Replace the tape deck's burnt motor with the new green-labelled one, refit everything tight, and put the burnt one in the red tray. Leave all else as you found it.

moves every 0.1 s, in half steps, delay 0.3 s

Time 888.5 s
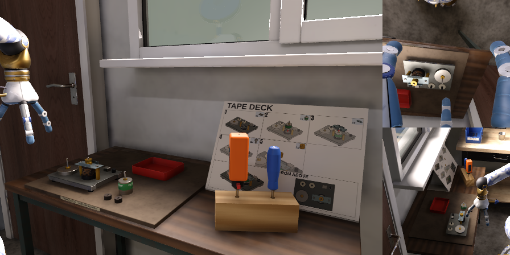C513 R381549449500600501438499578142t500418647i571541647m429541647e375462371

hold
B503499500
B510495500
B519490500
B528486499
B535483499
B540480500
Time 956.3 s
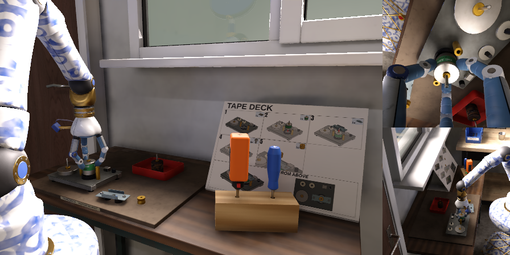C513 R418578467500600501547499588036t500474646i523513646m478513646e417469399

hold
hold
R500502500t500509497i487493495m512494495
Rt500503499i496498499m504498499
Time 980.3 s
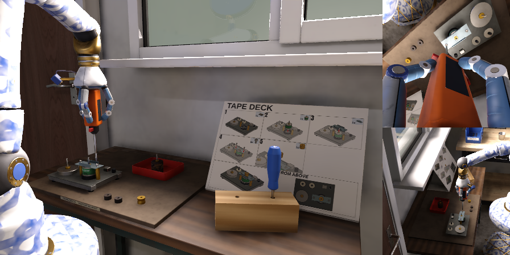C513 R426540462500600501507499600041t500474646i527516646m475514646e420462381

R503516500
R502514499
R500514500
R500518500
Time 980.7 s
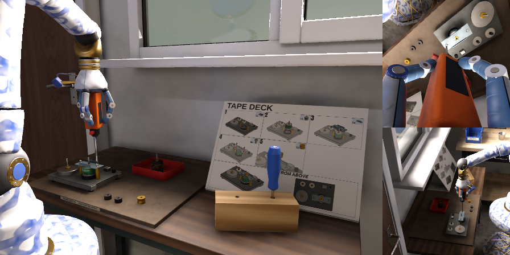C513 R427543462500600501507499600041t500474646i527516646m475514646e420462382

R500522500t500521491i469484484
R500524500498500501500t500521490i470482484m529483484
R500524500
hold
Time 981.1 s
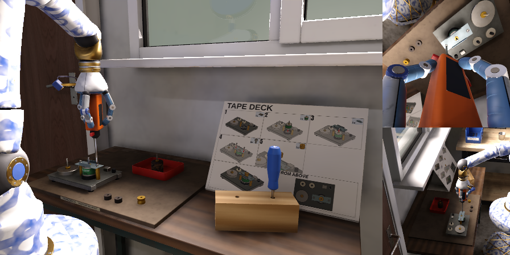C513 R426544462500600502507498600041t500475645i527516646m475515645e420462382

R500524500
hold
hold
hold
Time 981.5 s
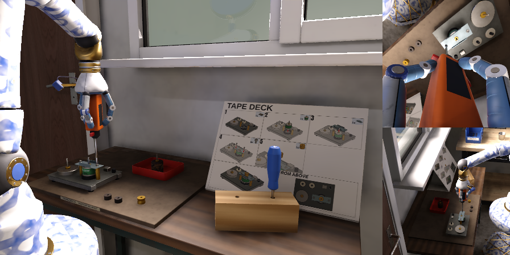C513 R426544462499600502507498600040t500475645i527516646m475514645e420462382

hold
hold
hold
hold
